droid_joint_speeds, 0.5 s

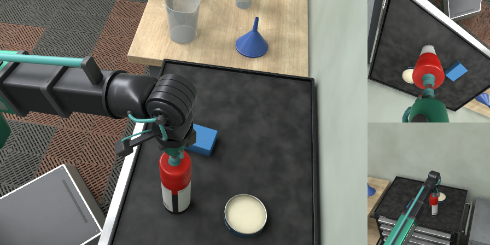R joints 56 106 92 92 0 -106 -56, 404 -530 1155, 0 0 -100, 0 100 0, 40. Torso joints 662. Camera 208 -851 1811, 33 48 -81, 82 -57 0

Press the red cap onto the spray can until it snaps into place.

[0.00, 0.22, 0.026, 0.026, 0.00, -0.22, 0.00, 0.00, 0.000]
